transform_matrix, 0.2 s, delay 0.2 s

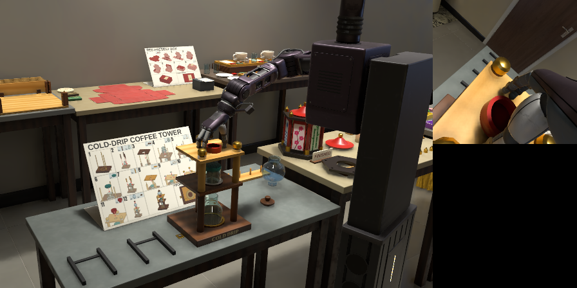R 417 96 293, 0 0 -100, 27 96 0, 73, tips 13 -3 105, 20 82 106, 5 82 106, -8 34 55, -18 33 50. Base. Camera -463 1128 777, 61 -72 -33, -76 -65 3
matrix: -0.963 0.269 -0.001 0.417 0.269 0.963 0.000 0.096 0.001 0.000 -1.000 0.293; gripper: 0.073; thumb: 0.013 -0.003 0.105; index: 0.020 0.082 0.106; middle: 0.005 0.082 0.106; ring: -0.008 0.034 0.055; little: -0.018 0.033 0.050
base: 0.000 0.000 0.000

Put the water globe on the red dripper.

matrix: -0.949 0.315 -0.001 0.419 0.315 0.949 0.001 0.081 0.002 0.000 -1.000 0.329; gripper: 0.067; thumb: 0.013 0.002 0.106; index: 0.020 0.081 0.106; middle: 0.005 0.080 0.106; little: -0.017 0.033 0.049
base: 0.000 0.000 0.001
